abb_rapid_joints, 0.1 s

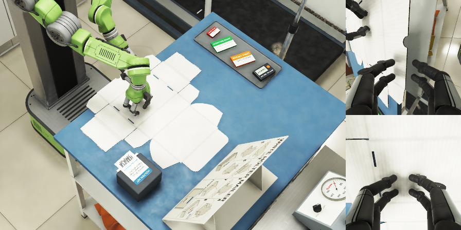R joints -15 12 28 52 38 -114 -38, 541 -76 17, -1 0 -100, 0 100 0, 24, tips 18 -20 146, 18 20 146, -18 19 146, -18 -19 146. L joints -49 -30 14 105 -11 -77 79, 376 39 7, 63 0 -77, -77 0 -63, 36, tips 18 26 147, 18 -26 147, -18 -26 147, -18 26 147. Torso joints 815. Base. Camera 1257 -805 1581, -32 43 -84, 73 68 7
T_ROB_R: MoveAbsJ [-14.8,12.0,28.4,52.3,37.6,-113.7,-37.6], vmax, fine, tool0;
T_ROB_R: g_MoveTo 23.9;
T_ROB_R: Set_thumb [18.3,-20.4,146.3];
T_ROB_R: Set_index [18.4,19.6,146.1];
T_ROB_R: Set_middle [-18.4,19.5,146.0];
T_ROB_R: Set_ring [-18.4,-19.4,146.0];
T_ROB_L: MoveAbsJ [-49.4,-29.8,13.6,105.3,-10.6,-76.6,78.6], vmax, fine, tool0;
T_ROB_L: g_MoveTo 36.4;
T_ROB_L: Set_thumb [18.3,26.3,147.1];
T_ROB_L: Set_index [18.4,-26.0,146.8];
T_ROB_L: Set_middle [-18.4,-26.0,146.8];
T_ROB_L: Set_ring [-18.4,26.0,146.6];
Set_torso [814.8];
Set_base [0.0,0.0,0.0];

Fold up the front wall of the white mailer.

T_ROB_R: MoveAbsJ [-14.6,13.7,25.5,50.6,35.4,-109.5,-39.8], vmax, fine, tool0;
T_ROB_R: Set_thumb [18.4,-19.7,146.6];
T_ROB_R: Set_index [18.4,19.8,146.2];
T_ROB_R: Set_middle [-18.4,19.8,146.2];
T_ROB_R: Set_ring [-18.4,-19.8,146.2];
T_ROB_L: MoveAbsJ [-44.8,-27.4,13.8,103.2,-9.5,-73.8,73.0], vmax, fine, tool0;
T_ROB_L: g_MoveTo 36.2;
T_ROB_L: Set_thumb [18.4,25.9,147.1];
T_ROB_L: Set_index [18.4,-25.6,146.7];
T_ROB_L: Set_middle [-18.4,-25.6,146.7];
T_ROB_L: Set_ring [-18.4,25.6,146.7];
Set_base [0.0,0.1,0.0];
